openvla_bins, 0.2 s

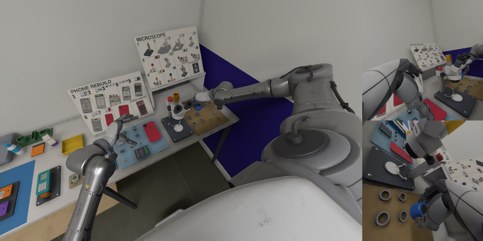R 114 -97 915, -4 34 94, -98 -19 2, 36, tips 14 21 134, 26 72 136, 6 74 135, -11 45 62. L -216 46 636, 48 10 87, 9 98 -16, 104, tips 9 10 133, 25 -112 135, 7 -113 135, -11 -113 131. Base. Head -29 50. Camera 741, 0 -64 -77

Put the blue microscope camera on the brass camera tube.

122 112 101 129 131 128 53 128 128 128 128 128 128 128 128 128 128 129 127 128 128 128 128 128 128 255 128 128 128 128 128 128 128 128 128 128 128 128 128 128 128 128 128
